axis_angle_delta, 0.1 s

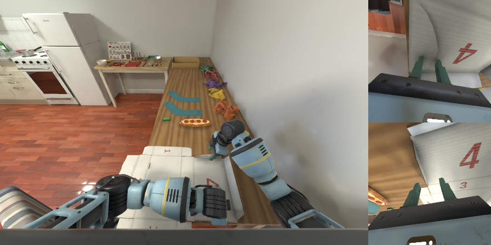R 494 -140 89, 10 28 -96, -99 6 -8, 48. L 273 -149 25, 20 -29 -94, 98 -2 21, 30. Base. Head 0 41. Camera 114 0 638, 75 0 -66, 0 -100 0

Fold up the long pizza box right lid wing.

right position: -0.1 1.2 1.5; rotation: 0.95 0.32 0.00 1.6; gripper: 5.0
left position: 0.0 0.0 1.2; rotation: 0.00 0.99 -0.16 3.0; gripper: 4.0
base: 0.0 0.0 0.0
head: -0.1 0.1
